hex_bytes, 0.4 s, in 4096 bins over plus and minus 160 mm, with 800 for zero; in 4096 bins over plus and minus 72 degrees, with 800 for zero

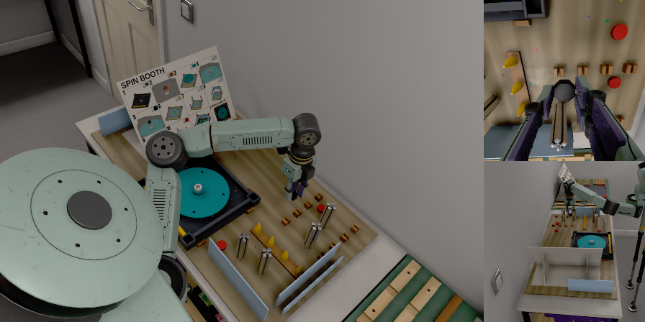R 240 871 674, 6 100 -6, 79 -1 61, 28. Base. Camera 1023, 7 74 67, 100 -9 0

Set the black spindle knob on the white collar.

B8E51E8638178058D9D87800800800
